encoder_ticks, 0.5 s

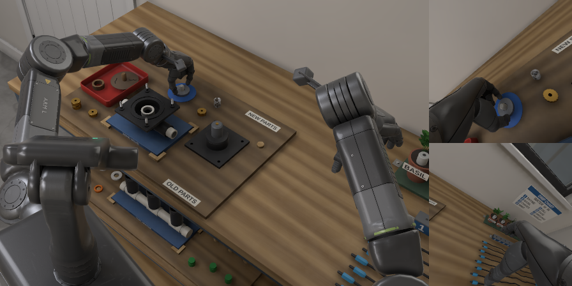R joints 117 27 -76 86 -103 96 -124, 543 -99 331, 0 0 -100, 100 0 0, 96, tips 15 -12 123, 21 106 124, 4 106 125, -13 107 122, -28 104 102. L joints -59 124 33 64 114 -31 9, 599 536 43, 0 0 -100, -98 -18 0, 23, tips 15 -20 124, 15 -74 126, 6 -43 74, -10 -40 66, -21 -39 60. Torso joints 256. Base. Camera -89 -452 1061, 44 53 -72, 77 -64 0
3377,2356,1183,3021,872,3141,639,96,15,-12,123,21,106,124,4,106,125,-13,107,122,-28,104,102,1374,3462,2428,2775,3348,1692,2148,23,15,-20,124,15,-74,126,6,-43,74,-10,-40,66,-21,-39,60,256,0,0,2048

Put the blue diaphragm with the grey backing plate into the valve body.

3377,2356,1183,3021,872,3141,639,96,15,-12,123,21,106,124,4,106,125,-13,107,122,-28,104,102,1374,3462,2428,2775,3348,1692,2148,9,15,-29,124,15,-62,126,6,-43,75,-10,-40,66,-21,-39,60,256,0,0,2048
